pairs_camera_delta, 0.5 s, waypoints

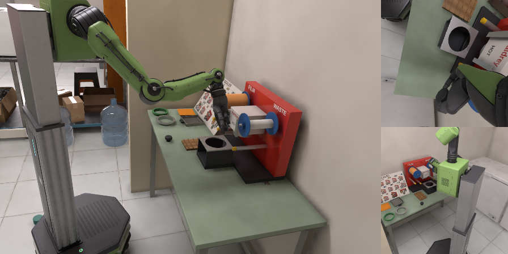R 134 3 1158, 12 76 -64, 19 61 77, 22, tips 15 21 124, 16 70 125, 7 45 62, -10 43 55. Base. Camera 775, 8 -89 -44

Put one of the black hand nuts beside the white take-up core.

position x=+35 y=-11 z=+29 rotation rx=-3.3 ry=-28.8 rz=-5.8 grip=-15 thumb thumb_x=+2 thumb_y=+21 thumb_z=-5 index index_x=+2 index_y=-21 index_z=-6 middle middle_x=+0 middle_y=+0 middle_z=+0 ring ring_x=+0 ring_y=+0 ring_z=+0 | base forward=+0 left=+0 turn_left=+0.0
